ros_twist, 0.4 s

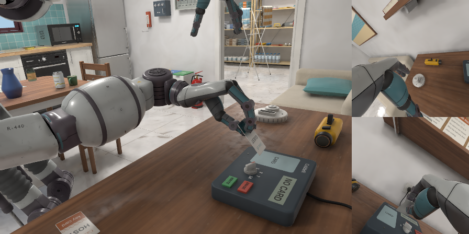R 724 -422 907, 52 -48 -71, 52 -48 70, 0, tips 21 47 152, 34 65 154, 9 68 154. L 740 -102 1112, 0 0 -100, -100 0 0, 119, tips 22 14 152, 30 -130 154, 6 -130 154. Camera 508 -974 1147, 9 94 -34, 99 -12 -6

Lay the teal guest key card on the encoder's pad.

right_twist: {linear: {x: 0.074, y: -0.009, z: -0.013}, angular: {x: 0.01, y: 0.02, z: -0.06}}
right_gripper: {position: 0.000}
right_thumb: {thumb_x: 0.000, thumb_y: 0.000, thumb_z: 0.000}
right_index: {index_x: 0.000, index_y: 0.000, index_z: 0.000}
right_middle: {middle_x: 0.000, middle_y: 0.000, middle_z: 0.000}
left_twist: {linear: {x: 0.001, y: 0.001, z: 0.000}, angular: {x: 0.00, y: 0.00, z: 0.00}}
left_gripper: {position: 0.119}
left_thumb: {thumb_x: 0.000, thumb_y: 0.000, thumb_z: 0.000}
left_index: {index_x: 0.000, index_y: 0.000, index_z: 0.000}
left_middle: {middle_x: 0.000, middle_y: 0.000, middle_z: 0.000}
